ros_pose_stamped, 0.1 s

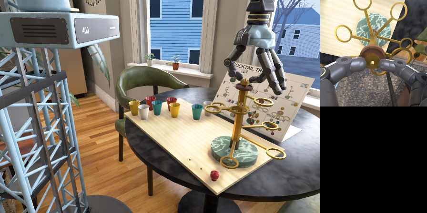R 656 131 309, -1 0 -100, 79 -61 -1, 21, tips 0 -25 158, 30 103 172, 0 19 160, -30 108 170. Base. Camera 452 -563 513, -11 91 -41, 99 12 -1
pose: {position: {x: 0.6561, y: 0.1306, z: 0.3093}, orientation: {x: -0.897, y: -0.443, z: 0.006, w: 0.004}}
gripper: {position: 0.0210}
thumb: {thumb_x: 0.0000, thumb_y: -0.0254, thumb_z: 0.1578}
index: {index_x: 0.0303, index_y: 0.1026, index_z: 0.1719}
middle: {middle_x: 0.0000, middle_y: 0.0190, middle_z: 0.1597}
ring: {ring_x: -0.0303, ring_y: 0.1081, ring_z: 0.1702}
base: {forward: 0.0000, left: 0.0000, turn_left: 0.000}

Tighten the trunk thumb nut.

pose: {position: {x: 0.6562, y: 0.1283, z: 0.3077}, orientation: {x: -0.903, y: -0.431, z: 0.003, w: 0.002}}
gripper: {position: 0.0061}
thumb: {thumb_x: 0.0000, thumb_y: -0.0112, thumb_z: 0.1509}
index: {index_x: 0.0303, index_y: 0.1003, index_z: 0.1736}
middle: {middle_x: 0.0000, middle_y: -0.0010, middle_z: 0.1483}
ring: {ring_x: -0.0303, ring_y: 0.1114, ring_z: 0.1680}
base: {forward: -0.0001, left: -0.0001, turn_left: 0.000}
